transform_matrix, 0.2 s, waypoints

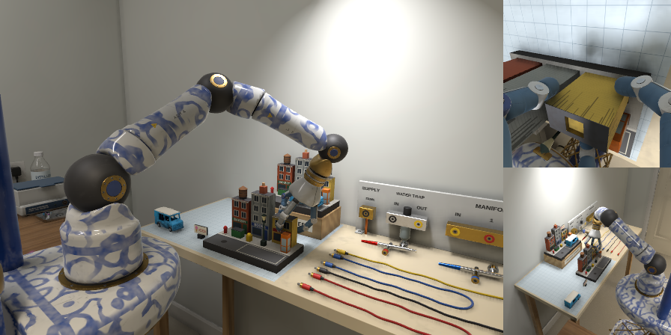R 523 -127 882, -7 46 -88, -46 -80 -38, 64, tips 0 -40 146, 34 19 147, -35 20 146. Base. Camera -205 -575 1206, 77 61 -19, 62 -78 1
matrix: 0.885 -0.460 -0.074 0.523 -0.377 -0.802 0.464 -0.127 -0.272 -0.382 -0.883 0.882; gripper: 0.064; thumb: 0.000 -0.040 0.146; index: 0.034 0.019 0.147; middle: -0.035 0.020 0.146
base: 0.000 0.000 0.000

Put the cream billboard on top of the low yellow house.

matrix: 0.885 -0.460 -0.074 0.524 -0.377 -0.802 0.463 -0.136 -0.272 -0.382 -0.883 0.898; thumb: 0.000 -0.039 0.146; index: 0.035 0.020 0.147; middle: -0.035 0.021 0.146
